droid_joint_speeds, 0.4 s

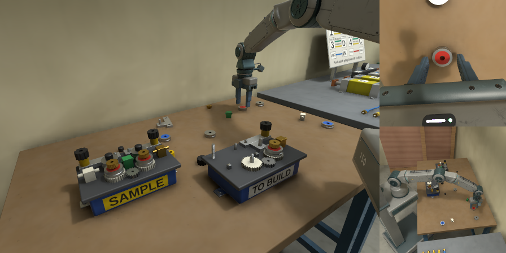R joints 53 72 2 47 -2 62 -104, 488 -550 34, 0 1 -100, -79 61 1, 52. Torso joints 556. Base. Camera 345 397 359, 36 -83 -42, -92 -38 -5

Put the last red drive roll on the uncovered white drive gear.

[0.00, 0.00, 0.00, 0.00, 0.00, 0.00, 0.00, 0.53, 0.000, 0.000, 0.000, 0.000]
